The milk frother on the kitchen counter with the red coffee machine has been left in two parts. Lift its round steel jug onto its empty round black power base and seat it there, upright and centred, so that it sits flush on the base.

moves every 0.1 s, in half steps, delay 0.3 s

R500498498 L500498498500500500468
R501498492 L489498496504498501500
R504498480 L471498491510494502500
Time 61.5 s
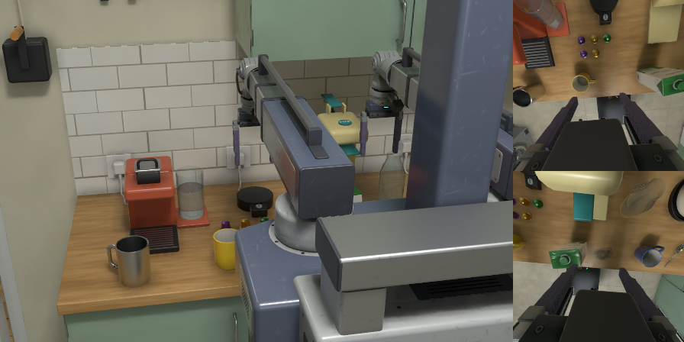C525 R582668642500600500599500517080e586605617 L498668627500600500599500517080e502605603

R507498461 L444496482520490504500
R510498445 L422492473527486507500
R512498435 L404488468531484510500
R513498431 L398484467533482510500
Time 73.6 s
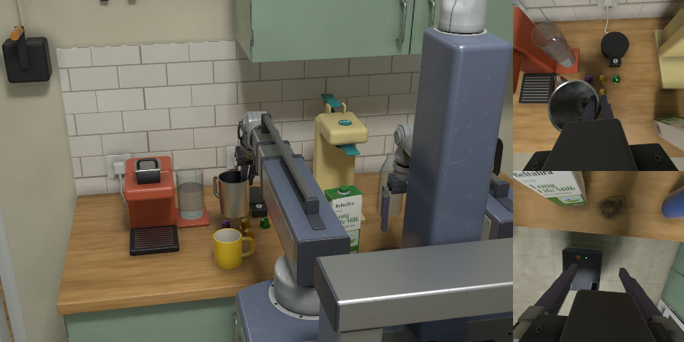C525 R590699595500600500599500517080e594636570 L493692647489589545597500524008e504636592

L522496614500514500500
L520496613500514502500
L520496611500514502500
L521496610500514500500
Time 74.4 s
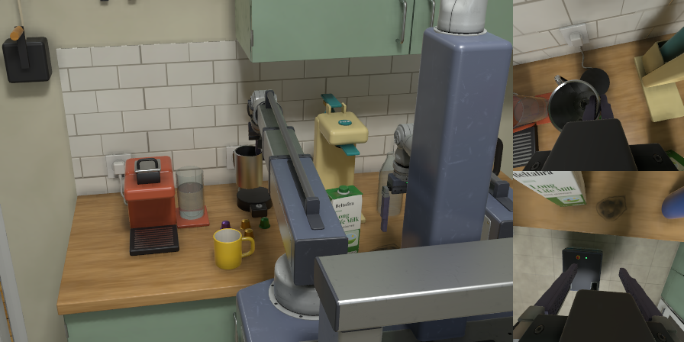C525 R590699595500600500599500517080e594636570 L503692693498589546600500504008e507636639

L509494542502506500500
L507496530
L503496515500502502500
hold
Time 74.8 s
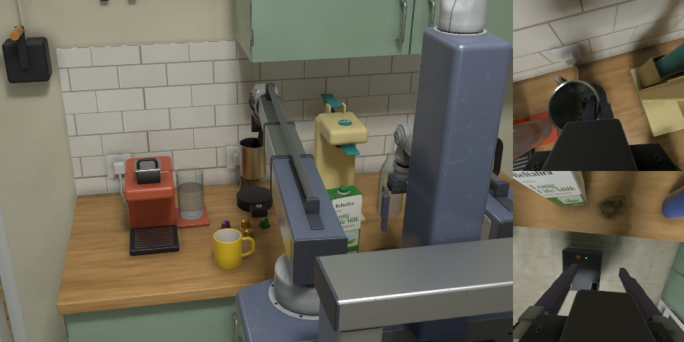C525 R590699595500600500599500517080e594636570 L506692705501588547600500499008e508636650

L500496498
hold
hold
hold
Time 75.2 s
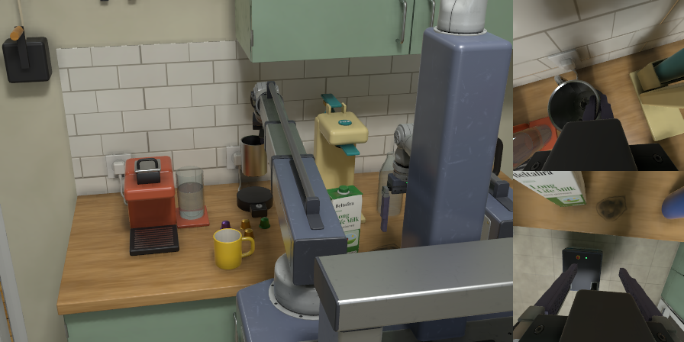C525 R590699595500600500599500517080e594636570 L507692708501588547600500498008e508636654

L498498498
R500508498e500510500 L498506498e498510500
R500522498e500526500 L498522498e498526500
R500542498e500540500 L500540498e500540502
R500556500e500548500 L500554498e499548506
R500564500e500552500 L500562498e501552508
R500562498e500550500 L500560498e501550508
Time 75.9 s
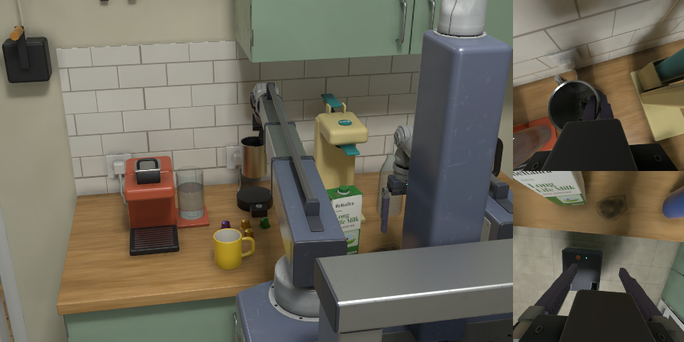C525 R590701595500600500599500517080e594638570 L506694708501589546600500498008e508638654

R500560498e500550500 L500556500e499550504
R500556498e500550500 L500550498e500550498
R498544498e500546500 L500538498e499546492
R498526498 Le499528494
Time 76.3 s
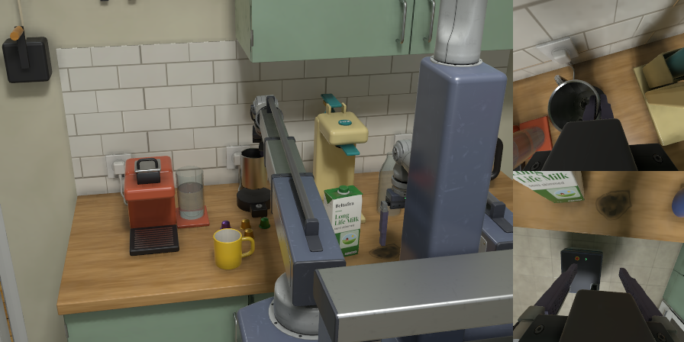C525 R590712595500600500599500517080e594650570 L506705708501589545600500498008e508650655

hold
hold
hold
hold
